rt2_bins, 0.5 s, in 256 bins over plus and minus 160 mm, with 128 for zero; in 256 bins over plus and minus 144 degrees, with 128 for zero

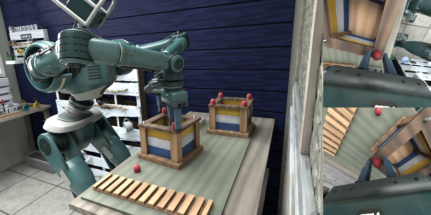R 482 -74 174, 0 0 -100, -79 61 0, 35. L 360 85 173, 1 0 -100, -100 9 -1, 34. Base. Camera 820 -773 451, -47 84 -27, 88 47 -6

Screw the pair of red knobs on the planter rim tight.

0 128 128 128 128 128 181 175 128 128 128 128 128 181 177 128 128 128
